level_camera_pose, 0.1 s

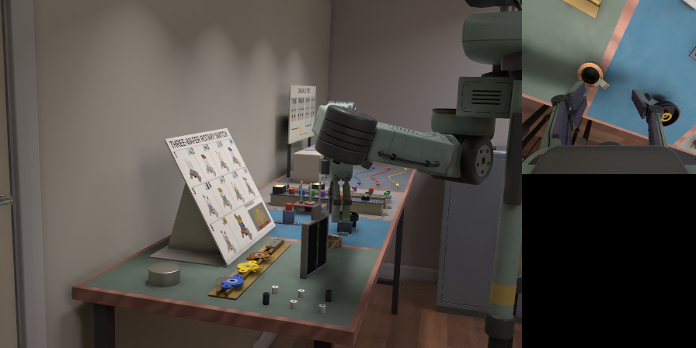R 198 312 1366, 0 100 1, -12 -1 99, 75. Base. Camera 1141, 0 16 99, 100 -2 0
R550578592500600501488499599075 B500500500

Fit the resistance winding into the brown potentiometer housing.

R547580584500600500488500599075
